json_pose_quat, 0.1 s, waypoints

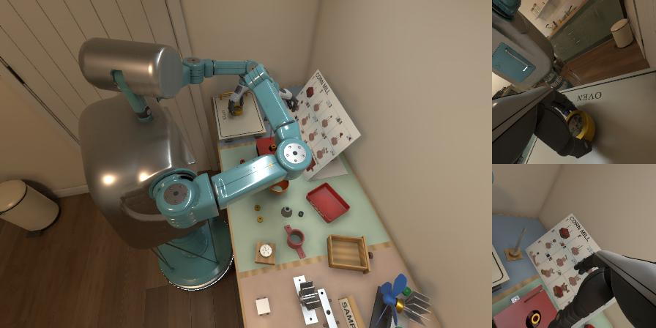R 539 16 1041, 0 0 -100, 100 0 0, 96, tips 15 -12 123, 21 106 124, 4 106 125. L 503 341 832, 0 0 -100, 92 40 0, 54, tips 15 -11 125, 21 -81 125, 4 -80 125. Base. Camera 112 -544 1666, 25 53 -81, 88 -48 -4
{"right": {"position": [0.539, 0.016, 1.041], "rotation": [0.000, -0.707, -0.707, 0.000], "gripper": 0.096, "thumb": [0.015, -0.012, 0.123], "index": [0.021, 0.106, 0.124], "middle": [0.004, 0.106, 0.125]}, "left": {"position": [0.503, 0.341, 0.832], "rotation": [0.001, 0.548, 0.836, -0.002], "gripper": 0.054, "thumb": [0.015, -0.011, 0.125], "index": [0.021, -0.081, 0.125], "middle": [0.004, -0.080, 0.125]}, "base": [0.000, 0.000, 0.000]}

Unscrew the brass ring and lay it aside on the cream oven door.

{"left": {"position": [0.504, 0.342, 0.831], "rotation": [-0.001, 0.219, 0.976, -0.001], "gripper": 0.037, "thumb": [0.016, -0.028, 0.122], "index": [0.020, -0.069, 0.124], "middle": [0.004, -0.074, 0.124]}}
